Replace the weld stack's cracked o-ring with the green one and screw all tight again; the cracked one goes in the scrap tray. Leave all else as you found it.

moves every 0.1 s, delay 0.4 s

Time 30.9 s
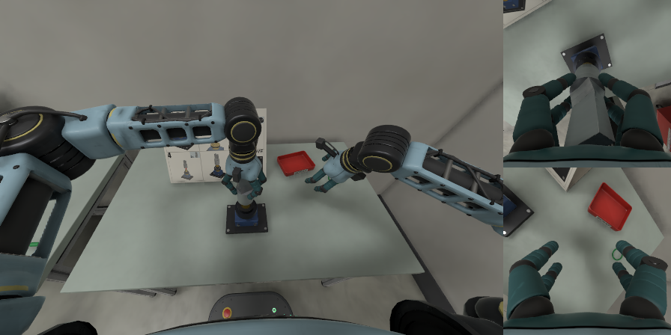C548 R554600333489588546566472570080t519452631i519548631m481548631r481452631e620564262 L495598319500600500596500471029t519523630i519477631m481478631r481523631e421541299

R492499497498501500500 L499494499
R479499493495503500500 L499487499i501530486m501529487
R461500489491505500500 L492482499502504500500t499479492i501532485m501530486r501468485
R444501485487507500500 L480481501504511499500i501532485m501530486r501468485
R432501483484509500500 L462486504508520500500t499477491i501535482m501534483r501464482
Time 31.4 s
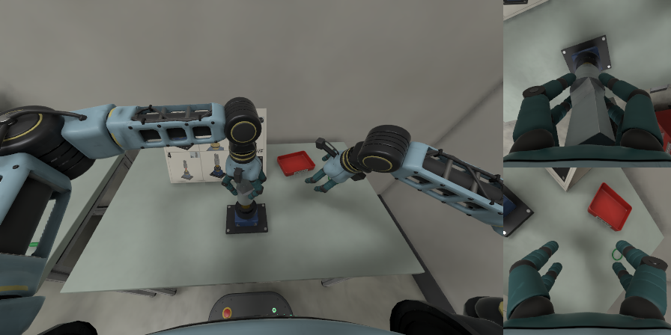C548 R554600333489588546566472570080t519452631i519548631m481548631r481452631e620564263 L494598318500600500596500473030t519523630i519477631m481478631r481523631e421540299

R425501481483510499500e435512564 L445490507511530501500t499474489i501539479m501537480r501461479
R423500480482510498500e436491560 L434494508514537503500t499473488i501540477m501539478r501459477
R424500480483510498500e438473554 L428496508515541504500i501540477m501539478r501459477
R427502480483510498500e437466546 L427497507516541506500i501540477m501539478r501459477
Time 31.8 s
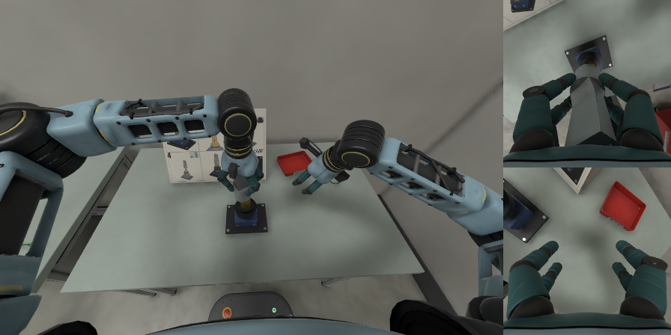C548 R539600330491594534571482568080t519452631i519548631m481548631r481452631e607573279 L489593319500600504593501463029t519523630i519477631m481478631r481523631e415539297

R430505481484511498500e436471536 L427498508516541508500
R439513483486510498500e441485524 L428498508516540511500
R453525487489508499500 L429498508516539512500
R470536491493505500500 L436498507515535513500
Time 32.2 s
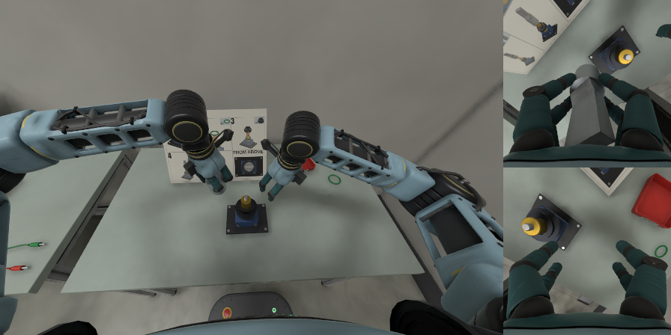C548 R514601323497599515579493561080t519452631i519548631m481548631r481452631e587568297 L467592323503598520568513428029t519523630i519478631m481478631r481523631e395540284

R485543495 L447498506513529512500
R496542497 L464498504509520509500
R500537499 L481498501505511506500
R502530499
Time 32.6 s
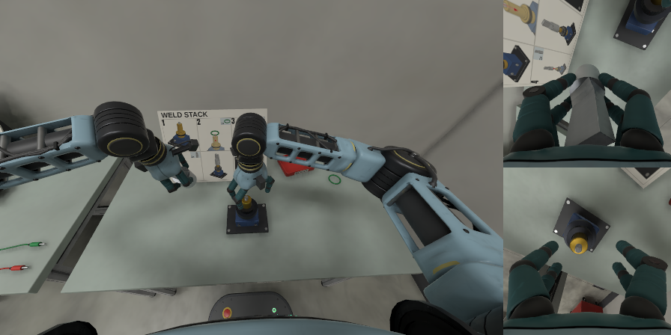C548 R497608319501600501584498554080t519452631i519548631m481548631r481452631e571566304 L444591327505593537529534411029t519523630i519478631m481478631r481523631e379544263

R502525500
R501519499 L501498499
R501511499
hold
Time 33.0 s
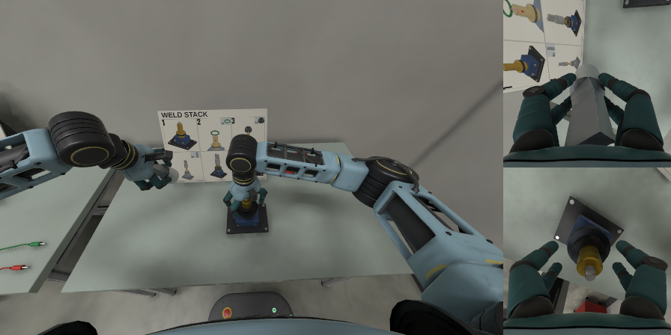C548 R495621319501600500585499553080t519452631i519548631m481548631r481452631e570572302 L434591328505590544509543410029t519523630i519478631m481478631r481523631e375547254

hold
hold
hold
hold
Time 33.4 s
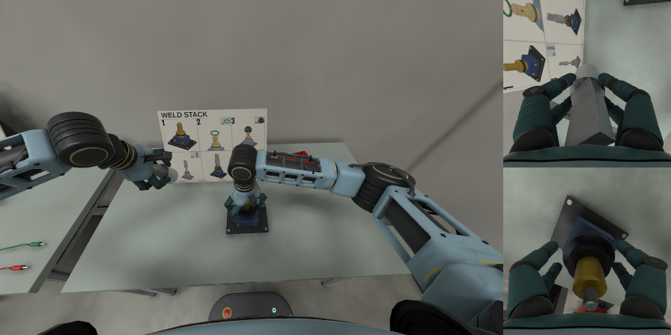C548 R495626318500600500585500553080t519452631i519548631m481548631r481452631e570574301 L434591328505590544509543410029t519523630i519478631m481478631r481523631e375547254

R502499499 L502498499
L503498499
R503499499
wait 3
R501499500500498500500t500504500i500496500m500496500r500504500
